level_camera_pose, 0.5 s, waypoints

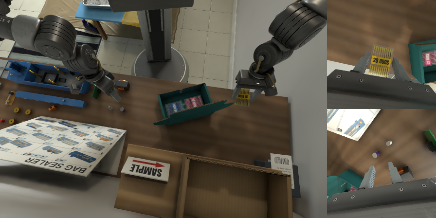R -224 583 213, 20 95 -24, -75 30 58, 36. L 307 576 201, 2 95 -31, -99 7 16, 59. Base. Camera 1456, -3 97 26, 100 3 0
R444646303520595476425530558036 L577644300502595469401507516059 B500500500

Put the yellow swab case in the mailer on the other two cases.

L542639309476595479438502579056 B500500501
